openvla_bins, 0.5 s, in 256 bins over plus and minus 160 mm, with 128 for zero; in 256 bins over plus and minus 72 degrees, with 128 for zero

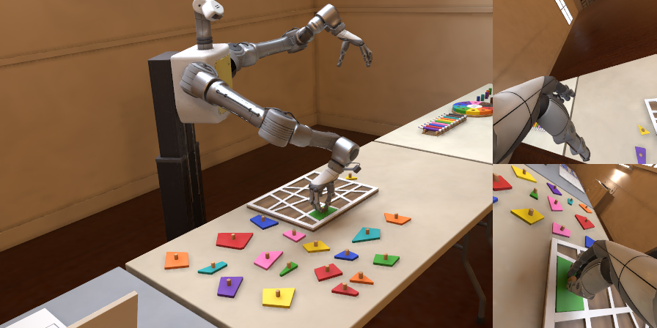R 285 164 1926, 7 93 36, -95 17 -27, 5, tips 17 39 134, 26 61 135, 7 60 135, -11 44 67. L 459 -428 2213, 7 93 35, -97 -2 25, 104, tips 9 10 133, 25 -112 135, 7 -113 135, -11 -113 131. Base. Camera 892, -7 -93 -35

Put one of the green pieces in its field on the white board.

128 128 128 128 128 128 22 128 124 129 129 131 128 128 131 128 128 128 128 128 128 128 128 128 128 255 128 128 128 128 128 128 128 128 128 128 128 128 128 128 128
